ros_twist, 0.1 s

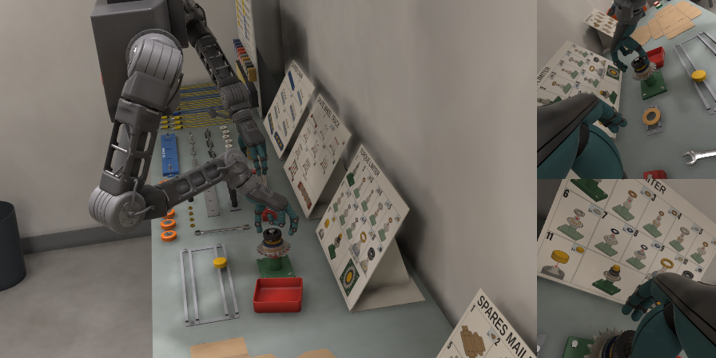R 288 -127 123, 0 0 -100, 94 -35 0, 72, tips 16 2 124, 24 88 126, 6 88 126, -10 40 66. L 272 185 182, 1 0 -100, -34 94 -1, 96, tips 15 12 123, 23 -106 124, 6 -106 125, -10 -40 66. Camera 85 -1766 1024, 11 90 -41, 98 -16 -9

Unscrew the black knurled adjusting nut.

right_twist: {linear: {x: -0.026, y: -0.032, z: -0.004}, angular: {x: 0.00, y: 0.00, z: 0.00}}
right_gripper: {position: 0.069}
right_thumb: {thumb_x: 0.000, thumb_y: 0.000, thumb_z: 0.000}
right_index: {index_x: 0.000, index_y: 0.000, index_z: 0.000}
right_middle: {middle_x: 0.000, middle_y: 0.000, middle_z: 0.000}
right_ring: {ring_x: 0.000, ring_y: 0.000, ring_z: 0.000}
left_twist: {linear: {x: 0.000, y: 0.000, z: 0.000}, angular: {x: 0.00, y: 0.00, z: 0.00}}
left_gripper: {position: 0.096}
left_thumb: {thumb_x: 0.000, thumb_y: 0.000, thumb_z: 0.000}
left_index: {index_x: 0.000, index_y: 0.000, index_z: 0.000}
left_middle: {middle_x: 0.000, middle_y: 0.000, middle_z: 0.000}
left_ring: {ring_x: 0.000, ring_y: 0.000, ring_z: 0.000}
